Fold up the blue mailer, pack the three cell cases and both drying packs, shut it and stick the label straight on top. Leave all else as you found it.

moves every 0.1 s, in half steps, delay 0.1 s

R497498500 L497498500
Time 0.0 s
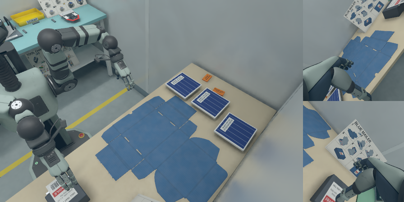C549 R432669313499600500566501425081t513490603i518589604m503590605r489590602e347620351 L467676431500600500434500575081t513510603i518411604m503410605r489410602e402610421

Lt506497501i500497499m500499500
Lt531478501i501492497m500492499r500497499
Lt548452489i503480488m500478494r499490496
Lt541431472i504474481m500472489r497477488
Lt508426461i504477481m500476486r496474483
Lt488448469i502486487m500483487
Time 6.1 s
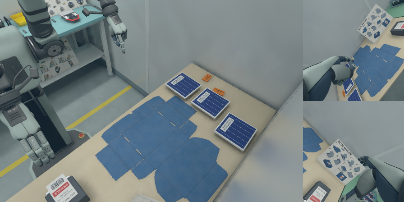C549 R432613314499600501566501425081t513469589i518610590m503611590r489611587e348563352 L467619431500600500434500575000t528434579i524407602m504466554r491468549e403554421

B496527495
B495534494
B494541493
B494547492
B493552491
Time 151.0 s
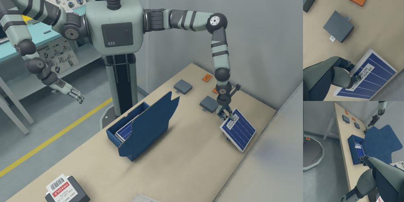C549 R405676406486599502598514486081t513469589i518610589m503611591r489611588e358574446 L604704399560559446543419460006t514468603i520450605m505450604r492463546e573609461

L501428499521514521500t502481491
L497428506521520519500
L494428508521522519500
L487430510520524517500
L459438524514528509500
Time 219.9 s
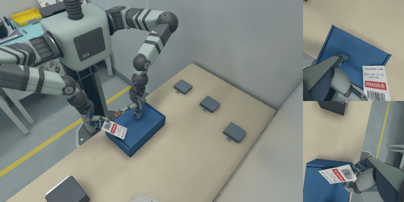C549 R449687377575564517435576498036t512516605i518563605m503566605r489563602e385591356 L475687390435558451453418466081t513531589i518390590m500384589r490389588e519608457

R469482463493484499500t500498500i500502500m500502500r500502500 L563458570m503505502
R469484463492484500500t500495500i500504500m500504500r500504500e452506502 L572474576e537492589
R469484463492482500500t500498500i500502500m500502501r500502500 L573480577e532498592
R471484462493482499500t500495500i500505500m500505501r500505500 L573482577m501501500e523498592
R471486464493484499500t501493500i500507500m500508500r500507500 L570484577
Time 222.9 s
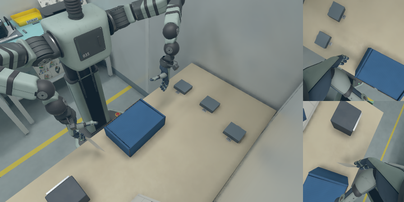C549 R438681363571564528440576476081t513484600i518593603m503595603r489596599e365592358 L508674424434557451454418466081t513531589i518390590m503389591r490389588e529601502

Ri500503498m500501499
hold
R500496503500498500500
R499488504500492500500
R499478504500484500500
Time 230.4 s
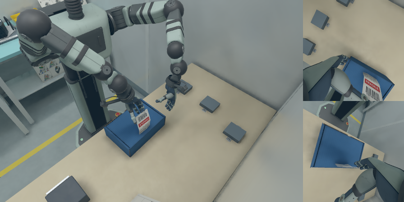C549 R487672376538578451507550586081t513484600i517593603m503595603r489596599e419572382 L514676394436557449455418465081t513531589i518390590m503389591r490389588e525601472

R469508528496500496500m500500499
R466514531494500494500
R463520531493500493500
R463524531494500491500m501500500
R466528531496500493500
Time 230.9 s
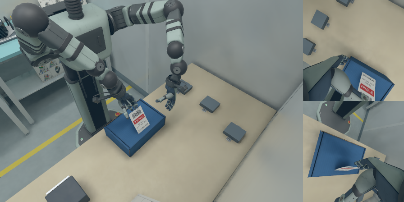C549 R478676384543573447510554583081t513484600i517593602m503595602r489596599e416569384 L514676394436557449455418465081t513531589i518390590m503389591r490389588e525601472

R469530528494500494500
R472532525494500494500
R476534521494500494500 L496500501
R479536518494500494500e526526489 L477506497
R480536517494500494500 L456514493
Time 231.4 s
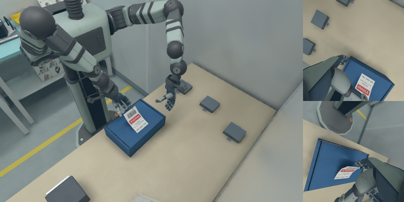C549 R471685390547568443513558581081t513484600i517593602m504595602r489596599e420572385 L513677394436557449455418465081t513531589i518390590m503389591r490389588e525601472

R484534513494500494500 L446518491503498500500
R486532511496500496500m499500500 L446518491
R489528508497500494500 L446518491e497520480
R493520507 L451516493
R496512504499498499500 L470510496
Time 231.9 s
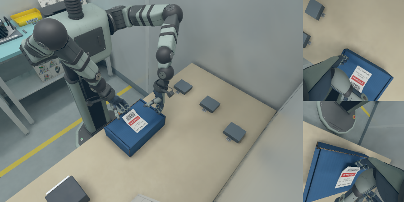C549 R468693393550563441516560578081t513484600i517594602m503595602r489596599e427579383 L500682391436558449455418464081t513531589i518390590m503389591r490389588e524604468

L489502500
hold
hold
hold
hold
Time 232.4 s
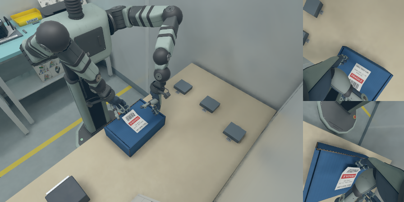C549 R468694393550563441516560578081t513484600i517594602m503595602r489596599e429581382 L497683390436558449455418464081t513531589i518390590m503389591r490389588e524605467

R499498499 L478502483
R497498497500498500500 L456506467
R497500497500496500500 L447510460
L449512460
L452520463
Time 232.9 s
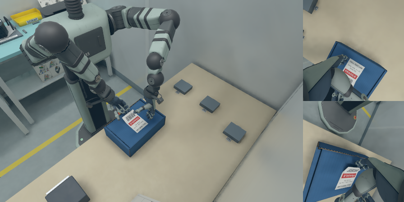C549 R468694393551563442514561578081t513484600i517594602m503595602r489596599e428581382 L490684385436558449455418464081t513531589i518390590m503389591r490389588e520606460

L458524469
L475524483
Ri500501499 L492520497
Ri500501499 L497518503
L500516503
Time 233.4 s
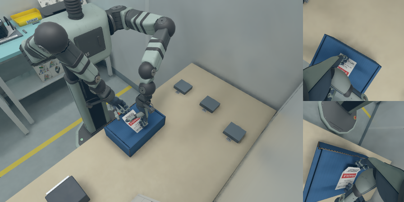C549 R468694393551563442514560578081t513484600i517594602m503595602r489596599e428581381 L482690378436558449455418464081t513531589i518390590m503389591r490389588e515611451

Ri500503498 L499510501
Li500499499
hold
hold
Lm501497500
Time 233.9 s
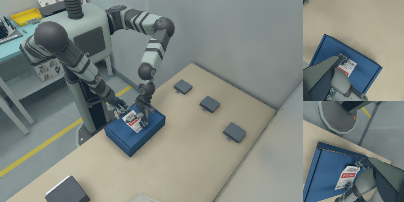C549 R468694393551563442514560578081t513484600i517593603m503595602r489596599e428581381 L482692378437559449454419463081t513531589i517391590m503391591r490389588e515611451

R499498501 Li501498498m501497499
L494506506
L484506513497500503500i501497498m501496499
L479506518m500496499
L474506522
L474506525i497498499
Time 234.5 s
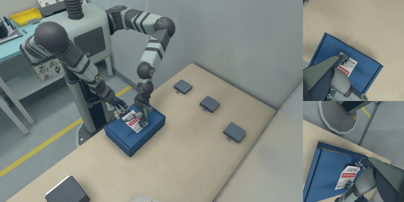C549 R468694393551563442514560578081t513484600i517593603m503595602r489596599e428581381 L480692379437559449454419464081t513531589i520390590m506391591r490389588e516611452

L476506524m497495498
L480508520i496498499
L487512513m496495498
L491514508
Li496499499m496495498
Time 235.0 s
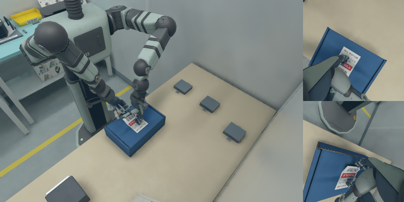C549 R468694393551563442514560578081t513484600i517593603m503595602r489596599e428581381 L476692383437559449453419465081t513531589i519390590m505390591r490389588e517611453

Li495499498
Lm495495497
Lm495494497
R497498503
R494498506 Lm495493497
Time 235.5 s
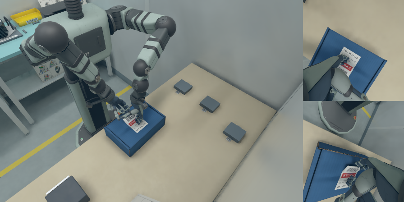C549 R468694393551563442514560578081t513484600i517593602m503595602r489596599e428581381 L476692383438559449453419464081t513531589i517390590m504391591r490389588e516611453

R490498507
R490498507
R491498508 Lm494492497
R493498507 Li497497499
R491498508 Lm494492496
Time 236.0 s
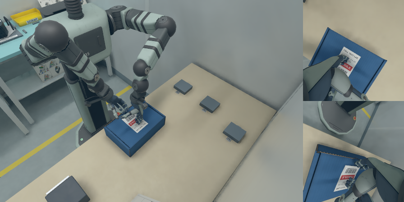C549 R466694395551563442514560578081t513484600i517593602m503595602r489596599e428580382 L476692383438559449453419465081t513531589i517390589m504391591r490389588e516611453

R490498507 Lm494492496
R491498506 Li498498498
R497498503 Li498498498m496492496
Li499498498
hold
hold
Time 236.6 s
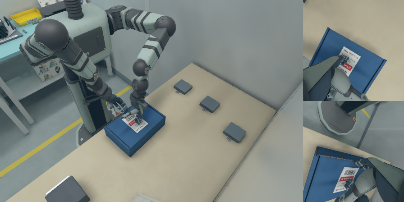C549 R464693396551563442514560578081t513484600i517594602m503595602r489596599e428580383 L476692383438559449453419464081t513531589i517390590m503390591r490389588e516610453

Li499499498
hold
R500500503 Li499499498
Lm496491495
hold
Li500499499
hold
R499496499501500501500 Li501499500m496490495
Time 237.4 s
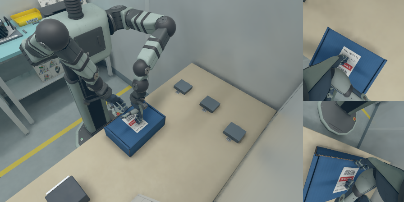C549 R465694396551563442514560578081t513484600i517594602m503595602r489596599e428580383 L476692383437559449453419464081t513531589i517389588m503390591r490389588e516611453

R489480491508500511500 L493508507
R476464479517500520500 L490506510
R458466454518502519500 L483506517i500500501
R444474434515502516500 L474506525
R441480423511500514500 L470506527i500501501m495491496
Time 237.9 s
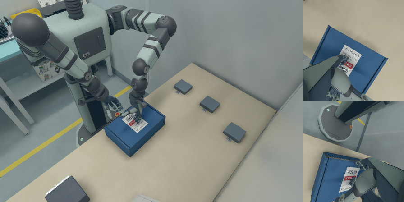C549 R458688389542575449508553585081t513484600i517595602m503595602r489596599e416574379 L474692385437559449454419464081t513531589i518389589m504388590r490389588e517610453

R448482419508500511500i500501499 L470508527
R453482412507500510500 L471508528m494493497
R460484411506500509500i500501499 L476508529m494494498
R463484411504500507500e448508484 L500508534m494495498e521516524
R461482409504500507500e455508485 L525508537
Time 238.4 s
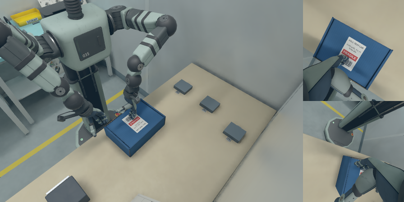C549 R445683366536582456503546589081t513484600i517592603m503595602r489596599e395572371 L468691391437559449453419464081t513531589i518390590m504387591r490389588e517610454

R463482411504500507500 L539508514m495494496
R467484418503500506500i501503498 L544506485m498492495
R481492449 L547506468
R494498483 L547506462m502491495
Ri500503498 L547506462m504491495
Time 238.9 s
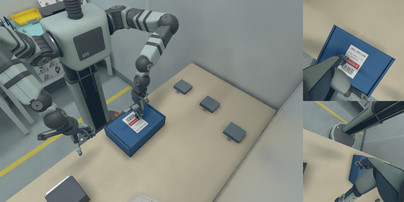C549 R437680347533585459501543590081t513484600i518592603m503595602r489596599e387574368 L478692389436558449455419463081t513531589i517390590m497390592r488389588e520611458

Ri500503498 L541506462m505491495
Ri500503498 L514506463m506491495
Ri500503498 L485508465m505492495
Ri500503498 L468508462m506493496
Ri500503498 L462510464m507496499
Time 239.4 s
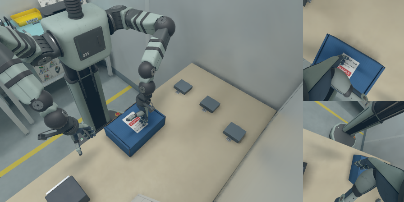C549 R437680347532585459501543590081t513484600i518592603m503595602r489596599e387573368 L482691379437559450454420462081t513531589i518390590m499385586r489389588e516611452

Ri500503498 L461510486
Ri500503498 L462510512m506499502
Ri500503498 L462510527m503501504
Ri500504498 L459510532m500502505
L459510535m495503506
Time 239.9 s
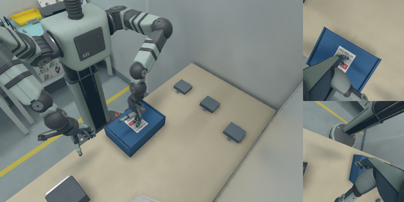C549 R437680346532585459501543590081t513484600i517591603m503595602r489596599e387573368 L473691379438560450453420463081t513531589i518390590m511383586r490389588e513610448

L462510535m494505506e515518513
L462508535m494504505e514518511
L466506534m494502502e513516510
L480504522m496499500
L493496513m496498499
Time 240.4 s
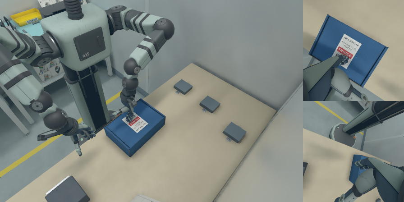C549 R437680346532585459501543590081t513484600i517592603m503595602r489596599e386573368 L465692386437559449454419464081t513531589i518390590m506392594r490389588e515612450

L504466516m497497498
L518432524
L538436547m501499498
L553458563
L563474573
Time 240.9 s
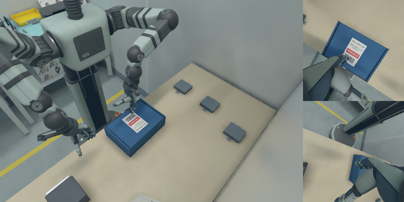C549 R437680346532585459501543590081t513484600i517592603m503595602r489596599e386573368 L468682392437558449455418464081t513531589i518390590m502389592r490389588e519605458

L567482574e540498589
L564488574
L563488573
L563486573
L564486574
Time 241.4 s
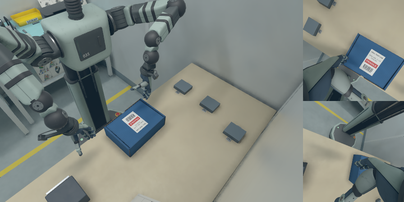C549 R437680347532585459501543590081t513484600i517592603m503595602r489596599e386573369 L486677412436557449455418464081t513531589i518390590m503389591r490389588e529603483

L564486574
L560488570
L535494544
L508498514
hold
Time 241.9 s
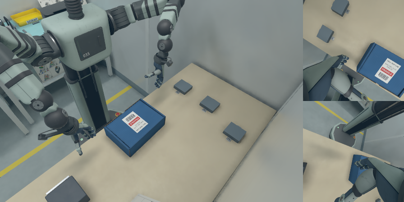C549 R438680347532585459501543590081t513484600i517592603m503595602r489596599e386574368 L501674429436557448455418464081t513531589i518390590m503389591r490389588e530604506

hold
hold
Ri500502498
Ri500502498
L500498503
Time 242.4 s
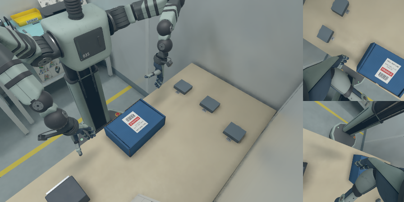C549 R437680347532585459501543590081t513484600i517592603m503595602r489596599e386574368 L501674429436557449455418464081t513531589i518390590m503389591r490389588e530604506

hold
R499498501
hold
hold
hold
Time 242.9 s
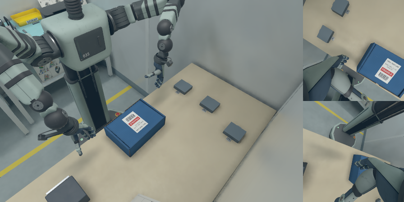C549 R437680347532585459501543590081t513484600i517592603m503595602r489596599e386573369 L501674429436557449455418464081t513531589i518390590m503389591r490389588e530604506

hold
hold
hold
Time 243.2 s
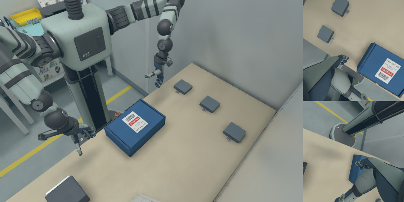C549 R437680347532585459501543590081t513484600i517592603m503595602r489596599e386573369 L501674429436557449455418464081t513531589i518390590m503389591r490389588e530604506

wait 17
Ri500503498
hold
hold
hold
Ri501503498
hold
hold
Ri500503498
Ri500503498
done
